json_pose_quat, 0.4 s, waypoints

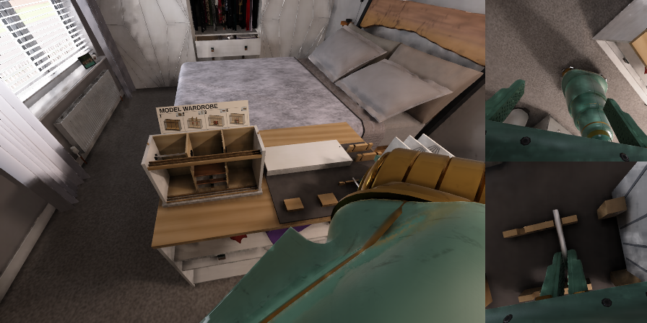R 88 -757 813, 27 -18 -95, -56 -83 0, 7. L 390 269 1133, 0 0 -100, 0 -100 0, 110. Base. Head -43 46. Camera 93 -55 1482, 51 -47 -72, -68 -73 0
{"right": {"position": [0.088, -0.757, 0.813], "rotation": [0.049, 0.944, -0.286, 0.157], "gripper": 0.007}, "left": {"position": [0.390, 0.269, 1.133], "rotation": [0.001, 1.000, 0.000, 0.001], "gripper": 0.110}, "base": [0.000, 0.000, 0.000], "head": [-0.749, 0.806]}

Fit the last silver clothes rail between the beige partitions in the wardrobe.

{"right": {"position": [0.103, -0.753, 0.857], "gripper": 0.000}, "head": [-0.747, 0.807]}
